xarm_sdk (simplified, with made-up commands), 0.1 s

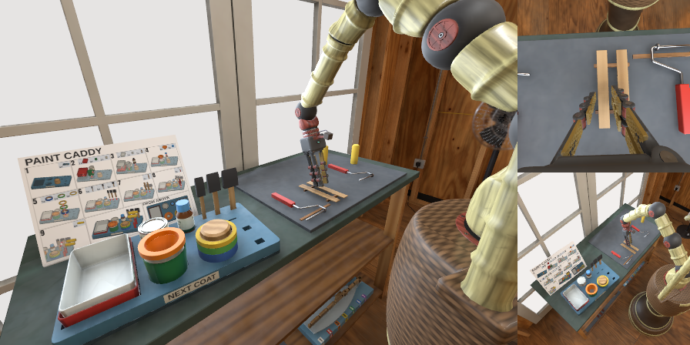R 591 60 894, -31 -13 -94, -37 93 0, 33. Base. Camera -153 516 1278, 89 -24 -38, -27 -96 -4
arm.set_servo_cartesian([591.3, 59.8, 894.1, -179.9, -19.5, -158.3])
arm.set_gripper_position(211)
base.move(0.0, 0.0, 0.0)

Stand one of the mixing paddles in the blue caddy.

arm.set_servo_cartesian([592.6, 58.5, 881.2, -179.9, -19.5, -158.3])
